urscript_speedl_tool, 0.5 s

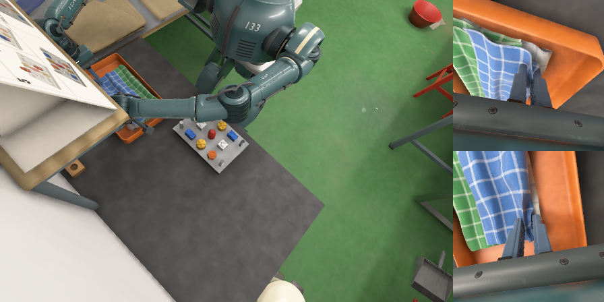R -354 771 533, 35 93 -14, -71 16 -69, 13. L -222 769 397, -14 93 34, -70 15 -70, 7. Base. Camera 800, 15 92 36, 99 -16 0

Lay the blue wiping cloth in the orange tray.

speedl(in_tool([0.001, 0.017, -0.004, -0.13, 0.00, -0.05]), a=5) # right
rq_move(203) # right
speedl(in_tool([-0.003, 0.017, -0.004, -0.13, 0.00, 0.05]), a=5) # left
rq_move(203) # left
set_base([0.000, 0.000, 0.000])
